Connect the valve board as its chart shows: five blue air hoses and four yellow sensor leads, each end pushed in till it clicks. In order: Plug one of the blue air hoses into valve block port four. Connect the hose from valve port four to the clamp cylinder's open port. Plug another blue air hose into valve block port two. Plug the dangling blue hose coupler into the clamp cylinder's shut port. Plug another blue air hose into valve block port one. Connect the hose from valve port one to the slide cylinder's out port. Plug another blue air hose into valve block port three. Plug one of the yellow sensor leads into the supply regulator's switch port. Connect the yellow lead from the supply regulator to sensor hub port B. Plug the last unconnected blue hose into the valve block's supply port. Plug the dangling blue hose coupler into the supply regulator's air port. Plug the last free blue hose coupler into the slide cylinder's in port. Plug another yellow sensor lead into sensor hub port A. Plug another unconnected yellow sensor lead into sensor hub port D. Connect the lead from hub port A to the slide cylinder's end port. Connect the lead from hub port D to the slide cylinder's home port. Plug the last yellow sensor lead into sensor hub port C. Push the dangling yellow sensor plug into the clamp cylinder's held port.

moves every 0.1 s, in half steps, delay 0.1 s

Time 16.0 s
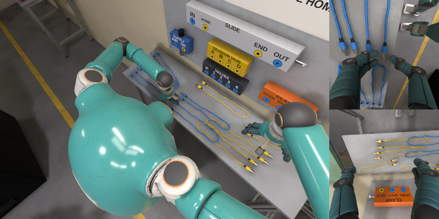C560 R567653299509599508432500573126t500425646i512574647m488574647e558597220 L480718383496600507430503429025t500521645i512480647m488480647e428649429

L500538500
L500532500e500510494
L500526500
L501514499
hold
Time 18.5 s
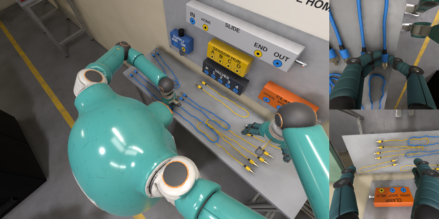C560 R567653299509599508432500574126t500425646i512574647m488574647e558597220 L480725382497600506429502429010t500515644i512488646m488489646e428652428

L500500503
L500492503
L500484503
L499474501
L500470500
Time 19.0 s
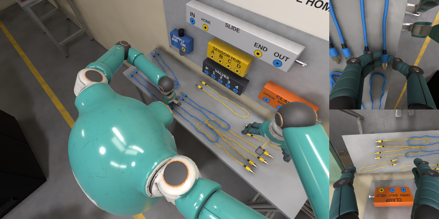C560 R567653299510599508432500573126t500425646i512574647m488574647e558597220 L480723382497600507429503429010t500515644i512488646m488489646e428650428

L501472499
L500476500
L500486500
hold
hold
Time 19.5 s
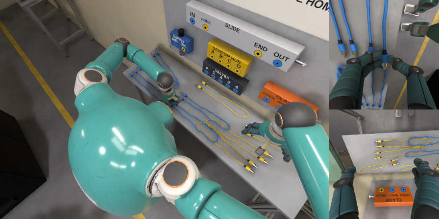C560 R567653299510599508432500573126t500425646i512574647m488574647e558597220 L480717382497600507429503429010t500515644i512488646m488489646e428648429

hold
L500516500
L500532500
L500536500
L500530500t500486495i500510496m500510496
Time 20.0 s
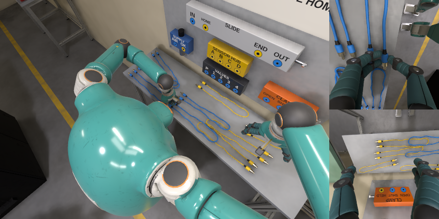C560 R567653299509599508432500573126t500425646i512574647m488574647e558597220 L480721382497600507429503429010t500515644i512488646m488489646e428651428

L500518500t500495499i500503499m500503499
Lt500501500i500499500m500499500
Lt500502499i500498500m500498500
Lt500503499i500497500m500497500
hold
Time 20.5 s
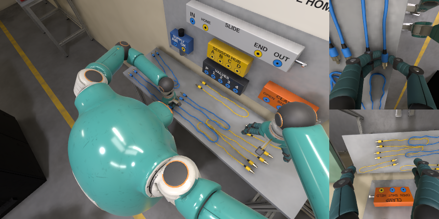C560 R567653299510599508432500573126t500425646i512574647m488574647e558597220 L480724382497600507429503429014t500518645i512486646m488487646e428652428

Li500497500m500497500
Lt500500501i500497500m500496500
Lt500500501m500496500
L496500502500494500500t500501501
L493502502500488500500
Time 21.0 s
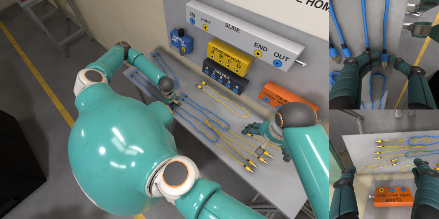C560 R567653299509599508432500573126t500425646i512574647m488574647e558597220 L480724382497600507430503429020t500519645i512482646m488482646e427652428

L494508500500490500500
L499514499
L500512500i500499500
L500510500t500496500i500504500m500504500
Lt500497501
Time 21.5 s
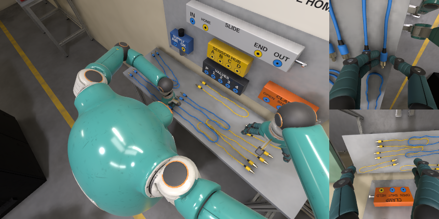C560 R567653299510599508432500573126t500425646i512574647m488574647e558597220 L479725382496600507434502425020t500519645i512482646m488481646e427653428

Lm500504500
Lt500497501i500504501m500505500
Lt500496500i500504500m500505500
Lt500501500i500504500m500505500
Lt500499500i500501500m500501500
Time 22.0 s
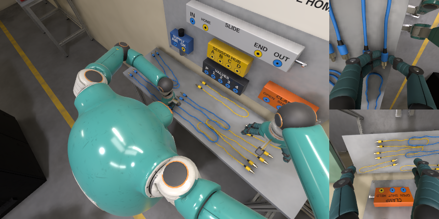C560 R567653299509599508432500573126t500425646i512574647m488574647e558597220 L479725382496600506434502425013t500517645i512486647m488486647e427653428

Lt500492497i500505498m500505497
Lt500484494i500509496m500510495
Lt500480491i500514494m500514494
L500508503
L500502503t500482493
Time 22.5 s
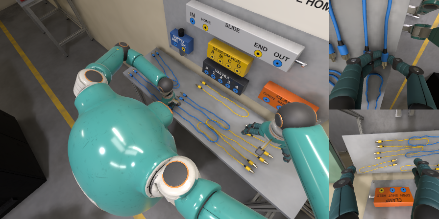C560 R567653299509599508432500573126t500425646i512574647m488574647e558597220 L479725382496600507434502425010t500515644i512488646m488488646e427653428

L500496503
L500488500e504488504
L500480500
L500472500
L500470500
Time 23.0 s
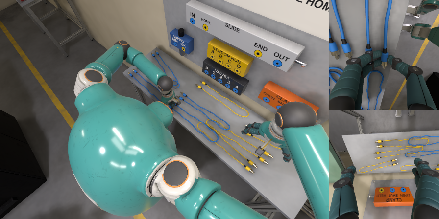C560 R567653299510599508432500573126t500425646i512574647m488574647e558597220 L479721383496600507434503425010t500514645i512487646m488488646e427650429

L499472499
L500480500
hold
hold
hold
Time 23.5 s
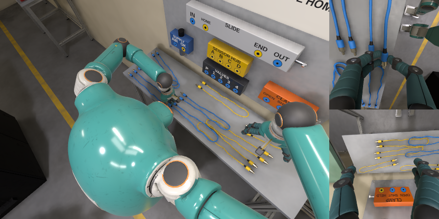C560 R567653299510599508432500573126t500425646i512574647m488574647e558597220 L479717383496600507434503425010t500514645i512487646m488488646e427648429

L508482497500506500500
L521462495500512500500
L534456493500522500500
L543462491500530503500
L549468491500536503500
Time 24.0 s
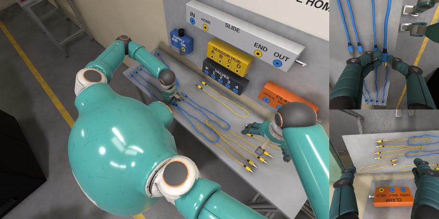C560 R567653299510599508432500573126t500425646i512574647m488574647e558597220 L486709381497600508423503436010t500514645i512487646m488488646e435644429

L552474490500536500500
L552478490500536500500
L553478489500536500500
L556480489500536500500
L556482489500536500500
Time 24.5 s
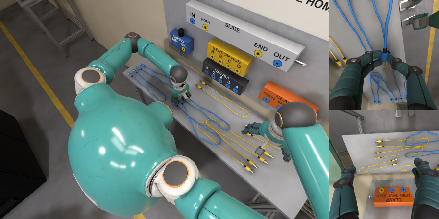C560 R567653299510599508432500573126t500425646i512574647m488574647e558597220 L499703378499600508407502463010t500514645i512487646m488488646e445640426

L555484490500536500500
L553484489500534500500
L553484489500534500500
L555482490501536499500
L556484489501536499500
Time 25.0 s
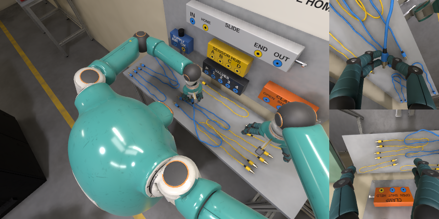C560 R567653299510599508432500573126t500425646i512574647m488574647e558597220 L515698375502600508400502499010t500514645i512487646m488488646e459636420

L556484489501536501500
L555484490501536501500e541478475
L555484490501536499500
L555486490501536499500
L556484492500534500500
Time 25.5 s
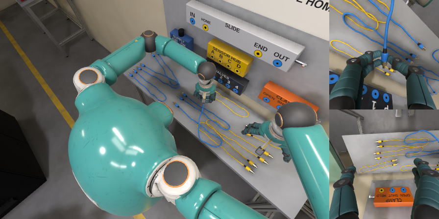C560 R567653299509599508432500574126t500425646i512574647m488574647e558597220 L530694372504600508405501533010t500514645i512487646m488488646e469631413

L555486493500534500500
L556486495501536499500
L558488496503536500500
L558488496503536500500
L561492501500534500500
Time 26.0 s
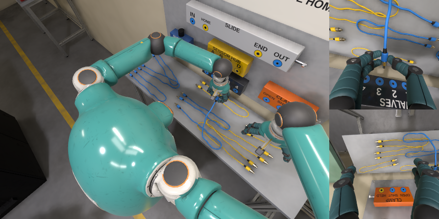C560 R567653299510599508432500573126t500425646i512574647m488574647e558597220 L546690370506600508421500562010t500514645i512487646m488488646e478628404

L563496508500530500500
L552500515501518499500
L538502515501508499500
L523502510
L510502504
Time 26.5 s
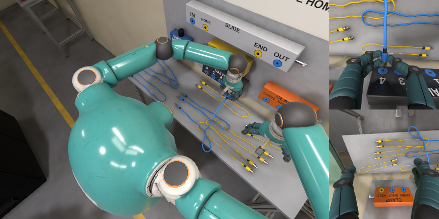C560 R567653299510599508432500573126t500425646i512574647m488574647e558597220 L558690373507600507431500573010t500514645i512487646m488488646e484628396

hold
hold
hold
L502504504
L505506507500502500500
L504506504
